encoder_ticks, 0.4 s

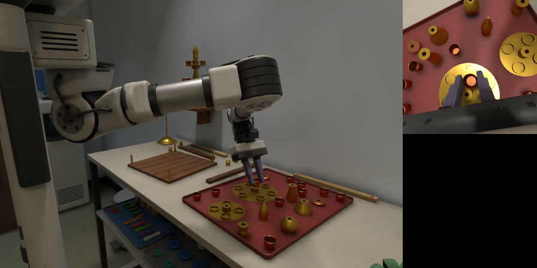R joints 51 102 -107 107 86 -98 -21, 696 -110 63, -13 -48 -87, -96 26 0, 27. Torso joints 608. Base. Camera 81 -573 387, 63 75 -22, 77 -64 -1
2626,3208,832,3260,3027,929,1811,27,608,0,0,2048

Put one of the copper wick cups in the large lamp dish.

2655,3204,824,3269,3009,940,1794,15,608,0,0,2048
